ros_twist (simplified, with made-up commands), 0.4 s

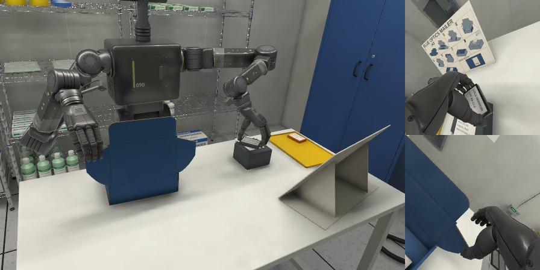R 429 -297 223, 20 3 -98, 97 17 20, 71, tips 15 4 125, 21 90 126, 4 89 126, -12 90 122, -27 91 109. L 416 297 134, 0 0 -100, -83 -55 0, 76, tips 15 5 125, 21 -85 126, 4 -85 125, -13 -84 122, -27 -83 109. Base. Camera 1207 -391 658, -77 45 -45, 47 88 6

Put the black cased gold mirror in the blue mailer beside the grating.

right_twist: {linear: {x: 0.001, y: -0.001, z: -0.001}, angular: {x: 0.00, y: 0.00, z: 0.00}}
right_gripper: {position: 0.070}
right_thumb: {thumb_x: 0.000, thumb_y: 0.000, thumb_z: 0.000}
right_index: {index_x: 0.000, index_y: 0.000, index_z: 0.000}
right_middle: {middle_x: 0.000, middle_y: 0.000, middle_z: 0.000}
right_ring: {ring_x: 0.000, ring_y: 0.000, ring_z: 0.000}
right_little: {little_x: 0.000, little_y: 0.000, little_z: 0.000}
left_twist: {linear: {x: -0.049, y: -0.300, z: 0.003}, angular: {x: 0.01, y: -0.01, z: -0.58}}
left_gripper: {position: 0.061}
left_thumb: {thumb_x: -0.003, thumb_y: 0.000, thumb_z: 0.000}
left_index: {index_x: 0.000, index_y: 0.000, index_z: 0.000}
left_middle: {middle_x: 0.000, middle_y: 0.000, middle_z: 0.000}
left_ring: {ring_x: 0.000, ring_y: 0.000, ring_z: 0.000}
left_little: {little_x: 0.000, little_y: 0.000, little_z: 0.000}
cmd_vel: {linear: {x: 0.000, y: 0.000}, angular: {z: 0.000}}
